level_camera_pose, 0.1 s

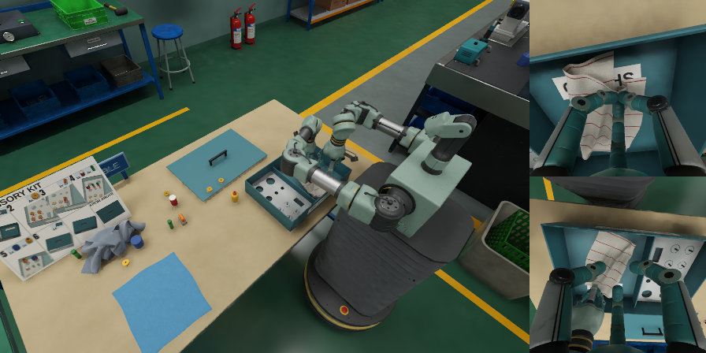R 328 873 796, 0 100 0, -94 0 -33, 40, tips 0 -28 146, 24 14 147, -25 14 147. L 257 1020 970, 0 100 1, 43 -1 90, 0, tips 0 9 145, 7 -4 144, -7 -3 143. Base. Camera 1062, 4 77 64, 100 -5 0
R582718449500600500406500467040t500500500i500500500m500500500 L564755493500600501543499590000t500500500i500500500m500500500 B500500500

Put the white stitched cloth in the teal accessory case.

Rt500500501m500501500 L572756496500600500546500589001t500500501i501500501m498498502
